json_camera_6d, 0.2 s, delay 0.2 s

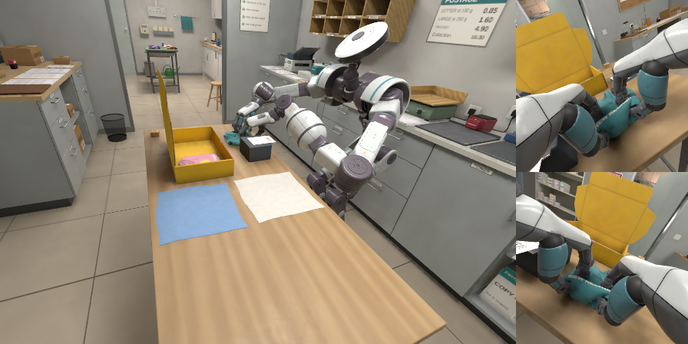R -71 -212 1311, -10 96 27, -83 7 -56, 7, tips 23 52 147, 30 76 151, 6 84 152. L -39 -169 1245, -27 74 62, 94 6 34, 23, tips 23 -42 149, 30 -82 152, 6 -89 153. Base. Camera 525, 7 -85 -52
{"right": {"position": [-0.071, -0.212, 1.311], "rotation": [0.552, 0.277, -0.787, -0.828, 0.072, -0.556], "gripper": 0.007, "thumb": [0.023, 0.052, 0.147], "index": [0.030, 0.076, 0.151], "middle": [0.006, 0.084, 0.152]}, "left": {"position": [-0.039, -0.169, 1.245], "rotation": [-0.213, -0.675, 0.707, 0.938, 0.061, 0.341], "gripper": 0.023, "thumb": [0.023, -0.042, 0.149], "index": [0.030, -0.082, 0.152], "middle": [0.006, -0.089, 0.153]}, "base": [0.000, 0.000, 0.000]}

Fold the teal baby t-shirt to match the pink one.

{"right": {"position": [-0.074, -0.211, 1.309], "rotation": [0.552, 0.277, -0.787, -0.829, 0.073, -0.555], "gripper": 0.010, "thumb": [0.022, 0.046, 0.150], "index": [0.030, 0.076, 0.153], "middle": [0.006, 0.080, 0.153]}, "left": {"position": [-0.043, -0.168, 1.244], "rotation": [-0.214, -0.675, 0.706, 0.938, 0.060, 0.341], "gripper": 0.000, "thumb": [0.023, -0.052, 0.148], "index": [0.030, -0.072, 0.151], "middle": [0.006, -0.078, 0.152]}, "base": [0.000, 0.000, 0.000]}
